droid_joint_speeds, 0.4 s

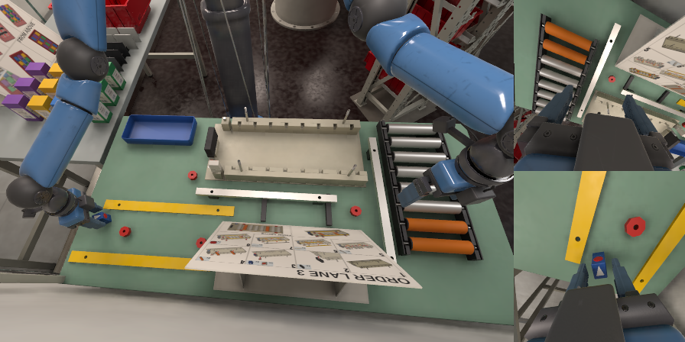R joints 30 35 42 0 -77 -138, 544 -486 44, 0 0 -100, 95 31 0, 46. L joints 14 50 51 0 -101 -14, 681 369 251, 0 0 -100, 0 -100 0, 94. Torso joints 830. Base. Camera 801 23 730, -44 0 -90, 13 99 -6

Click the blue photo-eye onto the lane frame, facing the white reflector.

[0.00, 0.04, -0.14, 0.00, 0.10, 0.00, 0.51, 0.00, 0.00, 0.00, 0.00, 0.00, 0.00, 0.00, 0.000, 0.000, 0.000, 0.000]
